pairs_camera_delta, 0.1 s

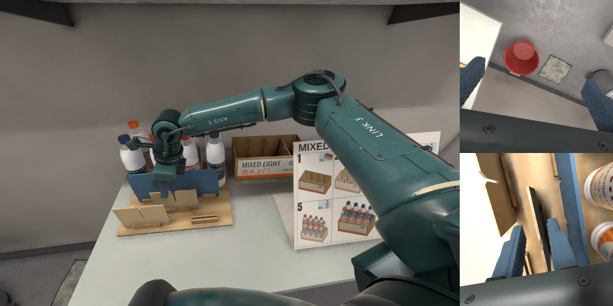R -184 103 497, -26 77 58, -10 -62 78, 26. L -457 147 113, 0 78 63, -93 23 -28, 110. Base. Head -21 39. Camera 514, 0 -78 -63

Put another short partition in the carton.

R: position x=+0 y=+14 z=+13 rotation rx=+0.5 ry=+0.0 rz=+0.0 grip=-26 | L: position x=+0 y=+0 z=+0 | base forward=+0 left=+0 turn_left=+0.0
